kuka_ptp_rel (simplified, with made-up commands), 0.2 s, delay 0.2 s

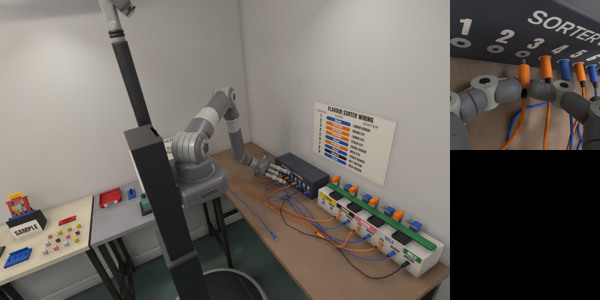R joints -41 72 -1 100 96 -60 61, 609 183 43, 68 -44 -59, -15 -87 47, 5, tips 0 -16 158, 30 95 176, 0 13 160, -30 94 176. Torso joints 923. Base. Camera -148 -779 882, 36 82 -45, 88 -46 -14

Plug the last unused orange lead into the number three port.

PTP_REL {A1 0.02, A2 0.23, A3 -0.40, A4 -0.12, A5 -1.20, A6 0.22, A7 0.97}
GRIP(0.0)
